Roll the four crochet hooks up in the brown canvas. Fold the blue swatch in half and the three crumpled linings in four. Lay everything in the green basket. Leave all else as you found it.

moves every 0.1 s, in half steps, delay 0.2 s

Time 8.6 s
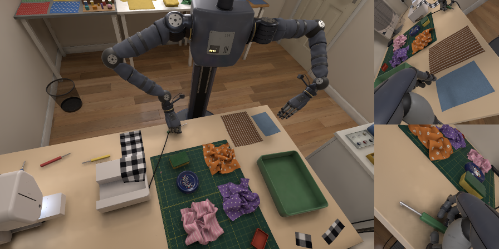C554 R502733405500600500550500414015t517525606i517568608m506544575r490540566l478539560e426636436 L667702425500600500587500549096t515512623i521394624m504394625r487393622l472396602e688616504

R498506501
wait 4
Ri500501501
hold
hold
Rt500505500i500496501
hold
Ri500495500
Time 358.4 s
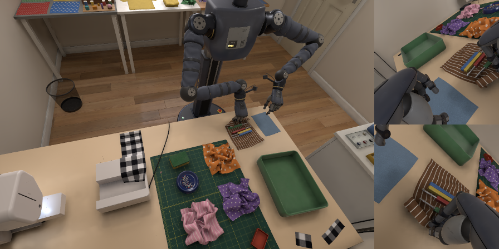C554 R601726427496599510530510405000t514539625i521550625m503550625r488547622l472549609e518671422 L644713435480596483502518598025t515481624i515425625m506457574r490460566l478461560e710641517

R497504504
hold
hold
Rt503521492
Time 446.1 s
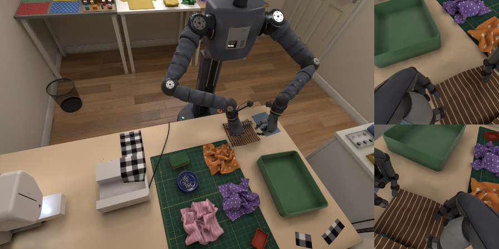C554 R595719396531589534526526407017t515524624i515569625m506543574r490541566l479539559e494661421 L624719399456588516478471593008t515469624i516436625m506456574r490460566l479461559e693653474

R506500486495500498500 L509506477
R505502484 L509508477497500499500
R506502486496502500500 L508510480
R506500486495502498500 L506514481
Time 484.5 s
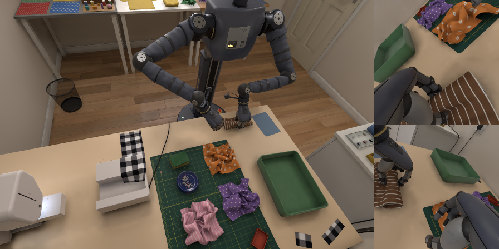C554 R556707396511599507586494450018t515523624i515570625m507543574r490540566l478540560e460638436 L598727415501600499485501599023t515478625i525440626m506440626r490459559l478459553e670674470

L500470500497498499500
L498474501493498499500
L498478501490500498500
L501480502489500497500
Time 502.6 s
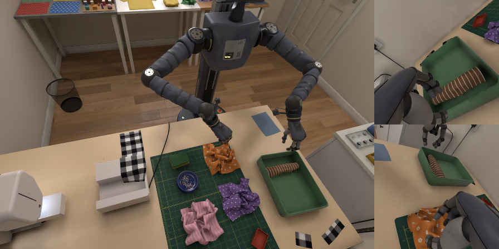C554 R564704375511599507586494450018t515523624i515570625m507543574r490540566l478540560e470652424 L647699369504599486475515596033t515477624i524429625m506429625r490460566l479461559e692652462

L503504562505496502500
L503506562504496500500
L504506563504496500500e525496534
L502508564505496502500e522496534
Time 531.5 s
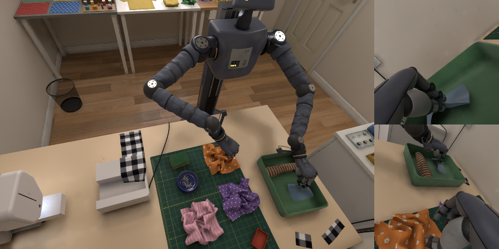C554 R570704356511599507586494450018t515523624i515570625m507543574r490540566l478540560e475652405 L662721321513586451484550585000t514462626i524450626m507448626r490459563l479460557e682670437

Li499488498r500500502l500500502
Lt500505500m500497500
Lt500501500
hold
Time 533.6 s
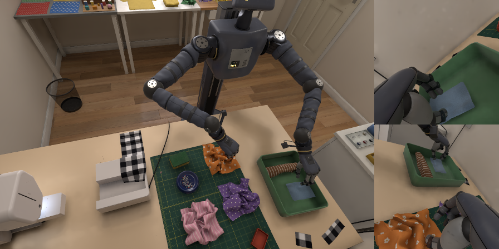C554 R570704356511599507586494450018t515523624i515570625m507543574r490540566l478540560e475652405 L660714327508595469481532593026t515474624i524433625m506432626r490460566l479461560e687659436

L497476515510500502500
L498476517508500503500
L498476517508500503500e513474502
L498476517508500503500
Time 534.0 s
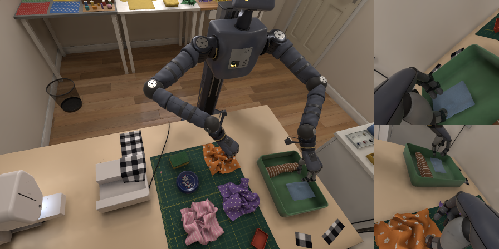C554 R570704356511599507586494450018t515523624i515570625m507543574r490540566l478540560e475652405 L660708330506597475481526595026t515474624i524433625m506432626r490460566l479461560e689655436

L497476515508500503500
L497480515508500503500
L498482513505500502500
L497488511504500500500
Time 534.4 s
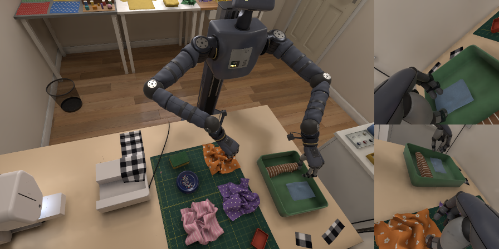C554 R570704356511599507586494450018t515523624i515570625m507543574r490540566l478540560e475652405 L659704334505598481480520596026t515474624i524433625m506432626r490460566l479461560e691651437

L499492507
hold
L500498500
hold
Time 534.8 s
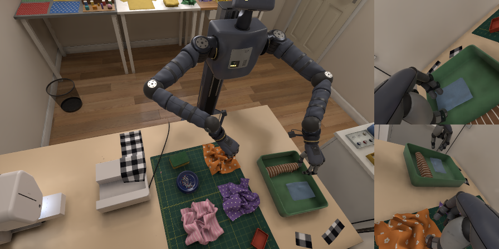C554 R570704356511599507586494450018t515523624i515570625m507543574r490540566l478540560e475652405 L659702335505598483480518596026t515474624i524433625m506432626r490460566l479461560e692650437

hold
Li500499500
Lt500504501i499494502m499504497
Lt499515502i497481503m499516486
Lt499529501i495471501m499522469
Lt500533498i493469497m500519459
Lt501525496i494480495m501508465
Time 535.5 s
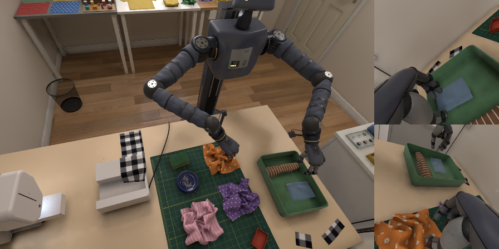C554 R570704356511599507586494450018t515523624i515570625m507543574r490540566l478540560e475652405 L659702335505598483480518596031t515478626i523426627m506438621r490460566l479461560e692650437

Lm501502483
Lm501501494
Lm500500497
hold
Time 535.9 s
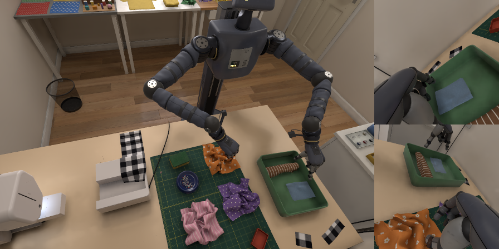C554 R570704356511599507586494450018t515523624i515570625m507543574r490540566l478540560e475652405 L659702335505598483480518596069t515512623i516399625m506457578r490460566l479461560e692650437

hold
Lm500500499
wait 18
R497500504t500503500i500497500 L497498506501502502500t500491502i500502500
R494500505t500504499i500496499 L492498515501504502500t500483502i500511500
R489500510t500502500i500497500 L486496525503506501500t499483501i499510500
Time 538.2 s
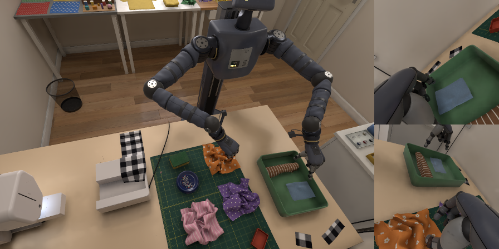C554 R570704356511599507586494450018t515523624i515570625m507543574r490540566l478540560e475652405 L659702335505598483480518596070t515512623i516399625m506457574r490460566l479461560e692649437

R485500515t500505499i500495499l500500499 L480494531503508501500t499488500
R480500517501500502500t500500501i500500501l500499500 L472492537504510503500t500490500i500508499
R479500520503500501500t500505499i500496499m500500499r500500499l501500499 L469494543504512503500t500487500i500510500
R477500521t500498501i500502501m499500500r500500501l501500500 L465494545504514503500t500488500i500511500e518490518
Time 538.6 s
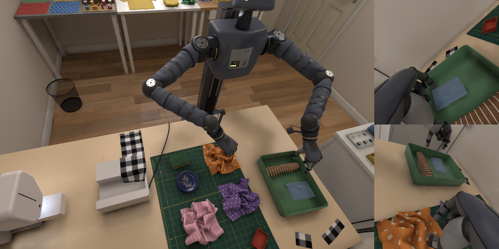C554 R567704359511599507586494450012t515528624i515566625m507543574r490540566l478540559e472651408 L655701341503599484485516598046t515494624i515410626m506457574r490460566l479461560e695649440

R477500521r500500501 L463494546505514502500t500490500i500512500
R476500519501500502500m500500501r500500501 L461494543506514503500t500491500i500512500
R477502521 L460498541506514503500t500492500i500507500
R479502520503500501500 L458500540506514503500t500498499i500504499m500500499r500500499l500500499
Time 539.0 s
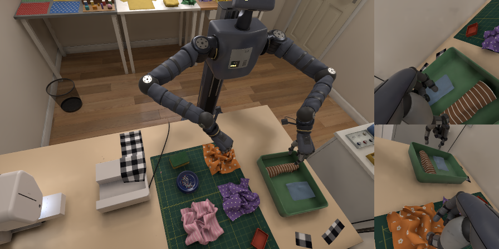C554 R562704363510599508586495449013t515527625i516567626m506543574r490540566l479539559e468650412 L647700351500599487495513599025t515481625i515424626m506457574r490460566l479461560e699648444

R479502520 L457500538504514503500t501499500i500504500m500499500r500500501l501500500
R477502521 L455500535504514503500t500499500i500503500r500499500l500500499
R477502521501500502500 L452500534506514503500t500497500i500504500m500500498r500500499l500500499
R476502519 L450500530506514503500t500499500i500502500m500500501r500501500l500500501e494498492
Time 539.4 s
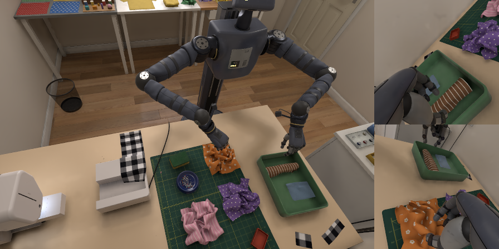C554 R558705368510599509586496449014t515527625i515567626m507543574r490540566l479539559e464648416 L638699359497599490505510599017t515476624i515431625m506456574r490460566l479461559e699648445

R476502519503500501500 L449502529505514504500t500499500i499500500m500500501r500500501l500500501e493496490
R476504519 L449504527505514504500r500500501
R479506520 L449502527504514503500
R479508520501500502500 L448502525505514502500
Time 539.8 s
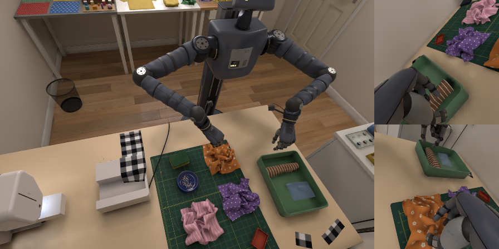C554 R552705372509599510586497449014t515527625i515567626m507543574r490540566l479539559e460646421 L627700366493600495515506599015t515474624i515433626m506456574r490460566l479461560e698648443

R479510520 L447504523505514502500
R480512517503500501500 L447506523505514504500
R480516517503500501500 L447506523505514504500
R482518518 L448504521504514503500
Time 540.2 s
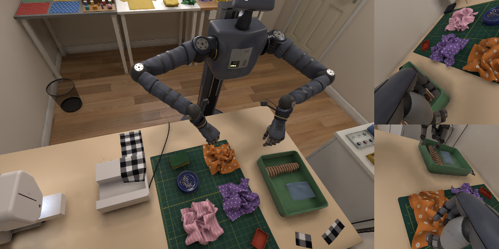C554 R548707376508599510586498449014t515527625i515567626m507543574r490540566l479539559e457644426 L616700372491600499525503597015t515474624i515432626m506456574r490460566l478461560e694649439

R481518516 L448504521504514503500
R482516514501500502500 L446508521504514503500e478498480
R486512512 L446510521504514503500e473502478
R491510509 L449516520503512501500
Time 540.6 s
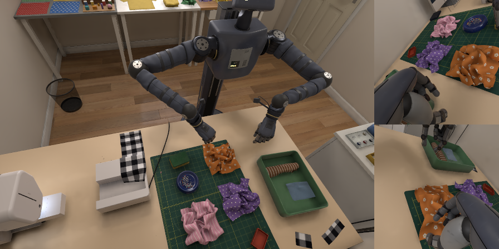C554 R544711380508599511586499449014t515527625i515567626m507543574r490540566l479539559e455643429 L605702377489599503535501594015t515474624i515432626m506456574r490460566l478461560e690650435

R494508505 L451524519501512502500
L453530518501512502500
L456532516501510502500
L462530513501508502500
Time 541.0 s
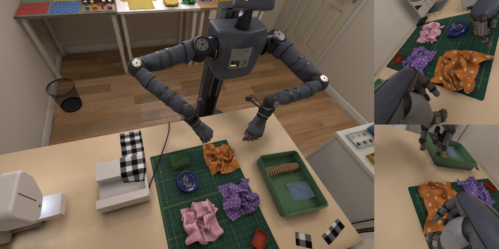C554 R542713381507599512586500449014t515527625i515567626m507543574r490540566l479539559e454642430 L593706381489599506544500590015t515474624i515432626m506456574r490460566l478461560e684654432

L467526510499508503500
L477518508498506501500
L485512506500504500500
L492506502
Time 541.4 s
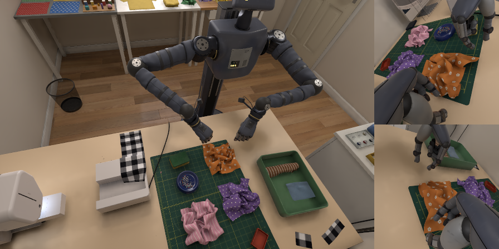C554 R542713381507599512586500449014t515527625i515567626m507543574r490540566l479539559e454642430 L586711384488599507549500587015t515474624i515432626m506456574r490460566l478461560e680657430

L498502501
hold
hold
R500500500500502500500t500503499i500498499 L497500499t500497500i500503500
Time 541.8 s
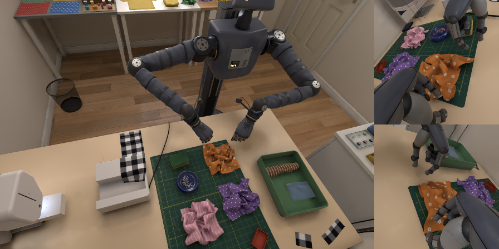C554 R542713381507599512586500449014t515527625i515567626m507543574r490540566l479539559e454642430 L584713384488599507550500586015t515474624i515432626m506456574r490460566l478461560e678659430

R502500499500504500500t500507498i500493498m500500499r500500499 L495504498t500496499i501505499m500500499r500500499l500500499
R501502497499508498500t500502500i500499500m499500500 L493506495t500497500i500503500m500501500r500500499
R503502496498510496500t500505499i500495499m500500499 L490508494t500497499i500504499m500500499
R502504495498512496500t501509498i501491498m500500497r500500497l500500498 L488512495t500500501i500500501m500500501r500500501l501500500
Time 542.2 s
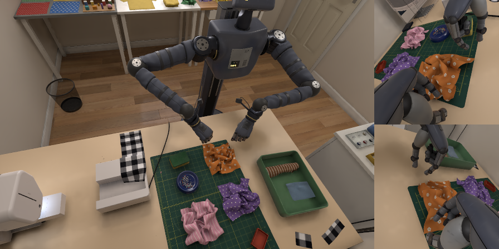C554 R542713381508599511585499447008t515531624i516563625m507543574r490540566l479539559e454642430 L583714384488599507550500586010t515471624i515436625m506456574r490460566l478461559e677659429

R502508495496516497500t501515495i502485495 L487514493r500500501
R502512495496516497500t500496501i499504501m500500501r500500501l500500501 L486516494i500499500e486506494
R502514495498516496500 L487518493e486504494
R502516495498516496500 L490518494
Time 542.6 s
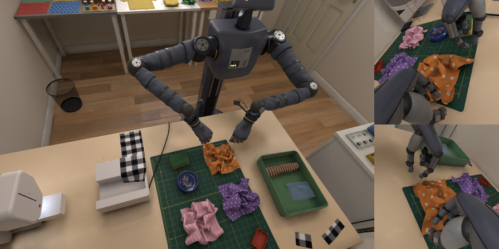C554 R543714380511599508579496439000t516541621i517553622m506543571r490540564l479539557e454643431 L581716382488599507551500586010t515471625i515436626m506457575r490460566l479461559e674661428

R503516496496516497500m500500501 L491518496
R502518499496516497500 L496520497
R502520499496516497500 L500522500
R500524500499514498500 L500524500
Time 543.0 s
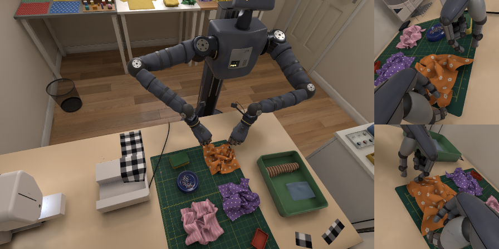C554 R543718379514599505571494430009t515530624i515564625m506543574r490540566l479539560e454644431 L579720381488599507551500586010t515471625i515436625m506456575r490460566l479461559e672663428

R500526500499512498500 L500522500
R500528500499508498500 L500520500
R501530502 L500516500
R500524500 L500512500
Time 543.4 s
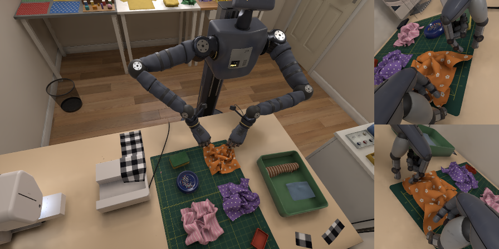C554 R543723379516599503564492423009t515530624i515564625m506543574r490540566l479539560e455646430 L579725381488599507550500586010t515471625i515436625m506456575r490460566l479461559e671665428

R500516500 L500506500
hold
L500500500
R500500500
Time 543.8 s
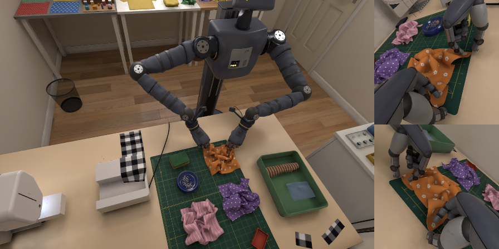C554 R543728379516599503563491423009t515530624i515564625m506543574r490540566l479539560e456648430 L579727381488599507551500586010t515471625i515436625m506456575r490460566l479461559e671667429

hold
Lt500494499i500503500
Lt500493499i500504500
hold
Lt500496500i500504500
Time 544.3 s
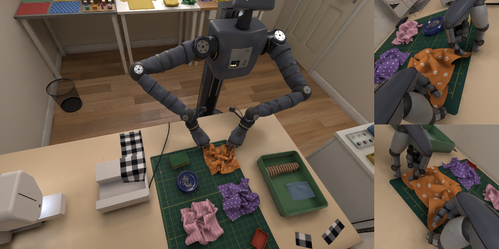C554 R543728378516599502563491423009t515530624i515564625m506543574r490540566l479539560e456648430 L579728381488599507550500586005t515467624i515438625m506456575r490460566l479461559e671667429

Lt500497500i501504500
Lt500497500i501504500
Lt500496500i501504500
Lt500496500i500504500
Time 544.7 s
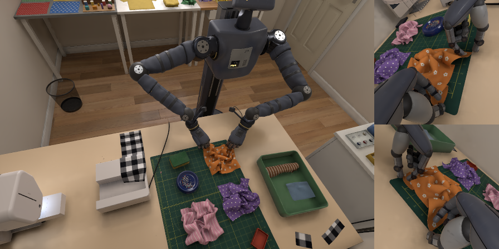C554 R543728379516599503563491423009t515530624i515564625m506543574r490540566l479539560e456648430 L579728381488599507550500586000t515463624i516443625m506456575r490460566l479461559e671667429

Lt500496500i500504500
Lt500496500i500505500
Lt500495500i501505499
Lt500494500i501506499
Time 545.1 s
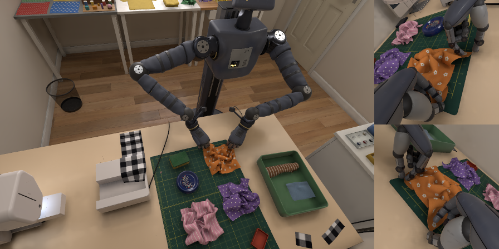C554 R543728379516599502563491423009t515530624i515564625m506543574r490540566l479539560e456648430 L579727381488599507550500586000t515460625i516446626m506456575r490460566l479461559e671667429

Lt500493499i501506498
Lt500496499i500504499m500500499
Lt501490497i502511497m500500498r500500499
Lt501486495i503515495m500500497r500500497l500500498
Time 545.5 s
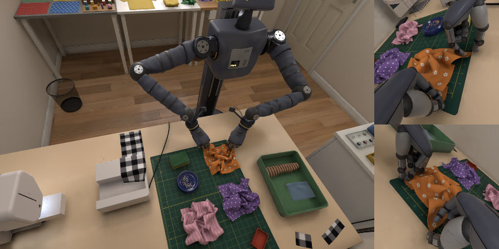C554 R543728378516599502563491423009t515530624i515564625m506543574r490540566l479539560e456648430 L579727381488599507550500586000t515459626i516445626m506456575r490460566l479461559e671667429

Lt501484495i503517494m500500497
Lm500500497r500500497l501500497
Lm500500497r500500497
Lt502481494m500500497r500500497l501499498
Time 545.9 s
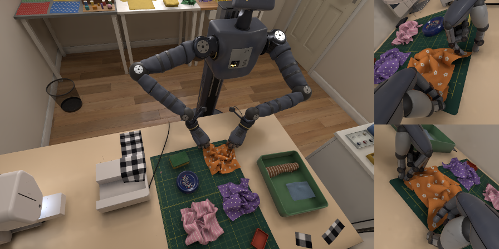C554 R543728378516599502563491423009t515530624i515564625m506543574r490540566l479539560e456648430 L579727381488599507550500586000t515460626i517449626m506456571r490460563l479461557e671667429

Lm500500497r500500497l500500498
Lt502481494m500500497r500500497l500500498
Lm500500497l500500498
Lm500500497r500499497l500499498
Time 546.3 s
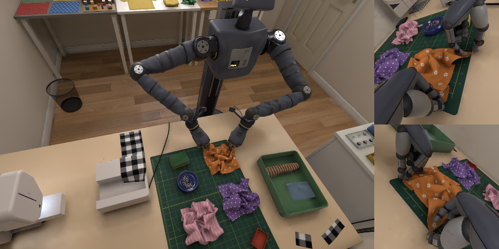C554 R543728379516599502563491423009t515530624i515564625m506543574r490540566l479539560e456648430 L579727381488599507550500586000t514460626i517449626m506456567r490460560l479461554e671667429

Lm500500497l500499498
Lm500499498
Lm500499498r499499499l500499499
Ll500499499
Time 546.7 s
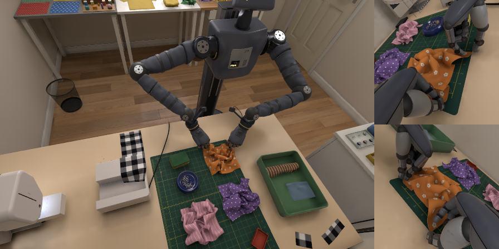C554 R543728379516599502563491423009t515530624i515564625m506543574r490540566l479539560e456648430 L579727381488599507550500586000t514460626i517449626m506455563r490459557l479459552e671667429

Lr499499499
Lr500498499
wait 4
R500502500
R501504497
R501506497
hold
R500502500
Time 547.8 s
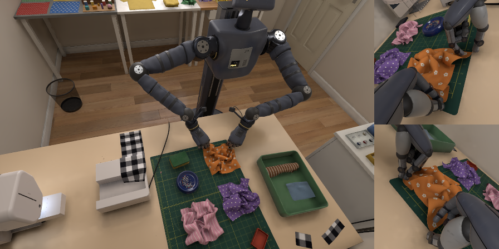C554 R543728378516599502563491423009t515530624i515564625m506543574r490540566l479539560e456648429 L579727381488599507550500586000t514460626i517449626m506455563r490457556l478458551e671667429

hold
R502504499
Rt499499500
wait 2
Rt500504500i500496500
R498504501
R496504502i500496500
R496504502t500505500i501495500
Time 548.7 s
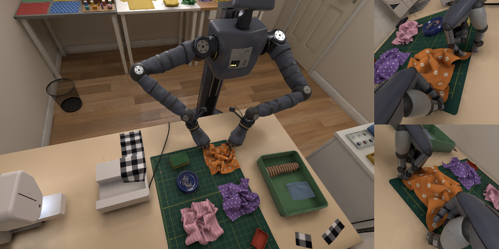C554 R543728378516599503563492423009t515529624i515564625m506543574r490540566l479539560e456648429 L579727381488599507550500586000t514459626i517449626m506455563r490457556l478458551e671667429

hold
R498504501t500504500i501495500
R499504503t500505500i501495500
R497504504t500505500i500495500
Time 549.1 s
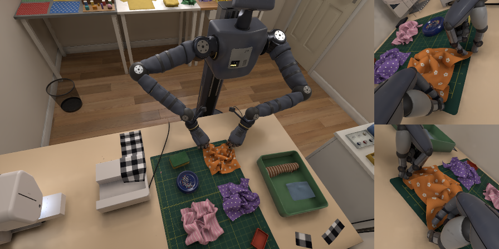C554 R543728379516599503563492423002t515533624i516558625m506543574r490540566l479539560e456648430 L579727381488599507550500586000t514459626i517449626m506455563r490457556l478458551e671667429

Rt500505500i501494500
R496504505t500505500i501493499
Rt500505500i501492498
R497504504t499506500
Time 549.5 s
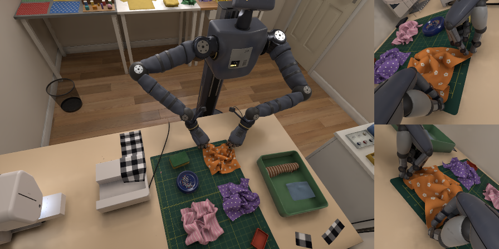C554 R543728379517599502563491423000t515539625i516554626m506543574r490540566l479539560e455648430 L579727381488599507550500586000t514459626i517449626m506455563r490457556l478458551e671667429

R497506504t499506500
R497506504
Rt500505498i501494498r500500499l500500499
R496506502t501511496i502487496m500500497r500500497l500500498
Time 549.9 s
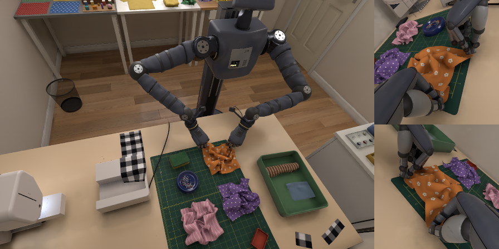C554 R542728380517599502563491423000t515542626i516553626m506543574r490540566l479539560e455647430 L579727381488599507550500586000t514459626i517449626m506455563r490457556l478458551e671667429

Rt501515495i503483494l500500497
R498506501500500500500m500500497r500500497
Rt501514495m500500497r500500497l501501498
Rm500500497r500500497l501501498
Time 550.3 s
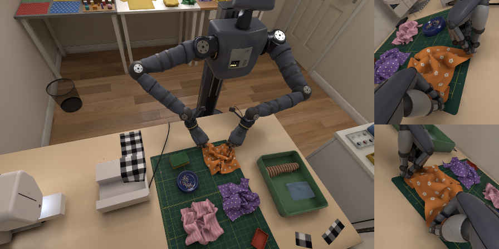C554 R542729380517599502563491423000t515543625i517552626m506544571r490540564l479539557e455647431 L579727381488599507550500586000t514459626i517449626m506455563r490457556l478458551e671667429

R498504501m500500497r500500497l501501498
Rm500500497r500500497l500500498
Rm500500497l500500498
Rm500500497r500501497l500500498
Rm500500497l500500498
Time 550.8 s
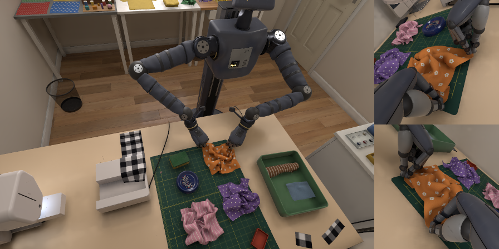C554 R542729380517599502563491423000t515543625i517552626m506544568r490540560l479540554e455647431 L579727381488599507550500586000t514459626i517449626m506455563r490457556l478458551e671667429

Rl500501498
Rm500501498r499501499
hold
Rm500501499r499501499
Rt502518493i503481492r500502499 Lt503478493i503518493
Ri503480492 Lt503477492i503519492
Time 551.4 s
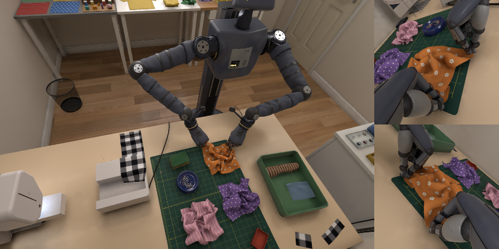C554 R542729380517599502563491423000t515543625i517552626m506545563r490543556l478541551e455647431 L579727381488599507550500586000t513459626i517449625m506455563r490457556l478458551e671667429

R498502501
R498498501t502519493 L500496500
R500490500 L500490500
R501480502 L500484500
R501472502499498503500t502518494i503483493 L500480500
R502470499499494503500t503520493i504482492 L501476502
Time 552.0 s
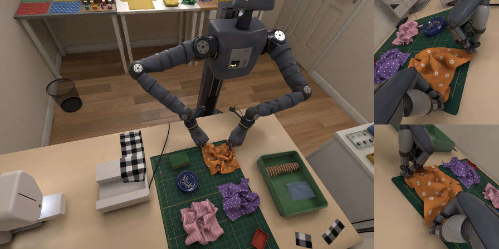C554 R542727380517599502563491423000t514542625i517551625m506545563r490543556l478541551e454646431 L579726381488599507550500586000t513458626i517449626m506455563r490457556l478458551e671666429

R504470498500490504500i503482492 L501476502
R505472497501488506500t501504498i500498499m500500502r500499502l500500501 L504476503e506480495
R507472496501488506500t502508497i501493498m500499504r500498504l500499503 L507474501
R510474497501488506500t502510496i502490497m500499505 L508474503
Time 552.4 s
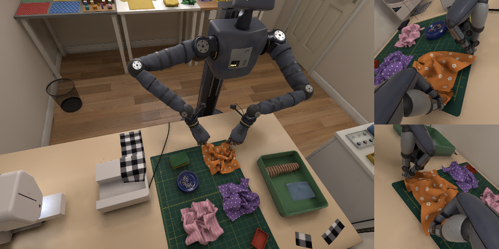C554 R542721380514599503567493426000t514542625i517551626m506545563r490543556l478541551e454644431 L579721381488599507550500586000t513458626i517448626m506455563r490457556l478458551e672663428

R512476498501488506500t501508497i501491497m500500499r500500499l500500499 L511476503
R512478498501488506500t501503499i501496499m500501500r500501500l501500500 L513476504
R512480498501488506500t501502499i500499500m500500502r500500502l501499502 L512478505
R512482496500488504500t501502499i500501500m500499506r500499505l501499504 L511484503
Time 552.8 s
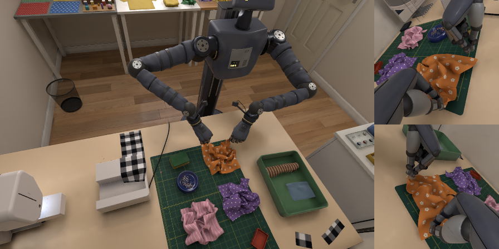C554 R544716379509599504573496432000t514541625i517551626m506544567r490542559l478541554e455644430 L580716382488599507550500586000t513458626i517448626m506455563r490457556l478458551e674660428

R510488497500492504500t501505498i501497499l500499504 L508488503
R508492498501496502500t501506498l500500502 L507490501
R505496497501496502500t501503499i500501500m500500501 L505494502
Rm500500502r500499502l500500501
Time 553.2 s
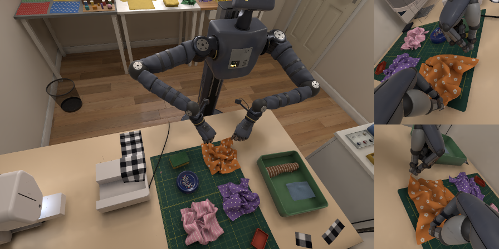C554 R546712379505600505579500438000t514540625i517550625m506543571r490541563l479540557e456645427 L583712383488599507551500586000t513458626i517448626m506455563r490457556l478458551e677658429

R500500500500500500500l500500502
Rm500500502
Rr500500501
Rm500500501r500500501
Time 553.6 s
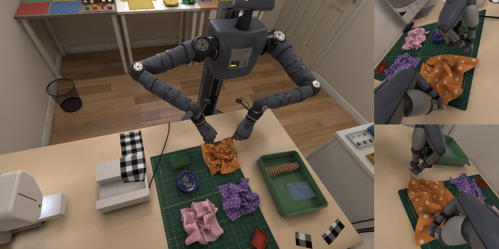C554 R547712378504600506579500439000t514539625i517550625m506543572r490540564l478539558e457645427 L583712383488599507550500586000t513458626i517448626m506455563r490457556l478458551e677657429

Rt501503499i500502500
Rm500500501
Rt500503499
hold
Ri500501500
hold
hold
Ri500502500
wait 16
R501500502497504499500
R501500502497508499500t500500499i499506501
R500500504497514499500t501493500i499513502
